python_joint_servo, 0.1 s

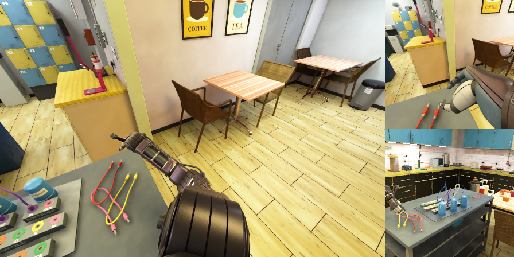R joints 7 40 21 89 15 -58 82, 504 -541 155, 69 10 -72, 14 -99 0, 15, tips 12 20 105, 13 59 105, 6 36 62, -8 34 55, -18 33 50. Torso joints 787. Base. Head -78 37. Camera 68 -89 663, 16 -78 -60, -98 -20 0
arm.servo_j([0.118, 0.693, 0.374, 1.556, 0.260, -1.013, 1.431])
arm.gripper.move(0.015)
arm.move_thumb(0.012, 0.020, 0.105)
arm.move_index(0.013, 0.059, 0.105)
arm.move_middle(0.006, 0.036, 0.062)
arm.move_ring(-0.008, 0.034, 0.055)
arm.move_little(-0.018, 0.033, 0.050)
torso.move(0.787)
base.move(0.000, 0.000, 0.000)
head.move(-1.365, 0.647)

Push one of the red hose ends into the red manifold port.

arm.servo_j([0.119, 0.693, 0.377, 1.560, 0.261, -1.018, 1.428])
arm.move_middle(0.006, 0.036, 0.061)
torso.move(0.761)
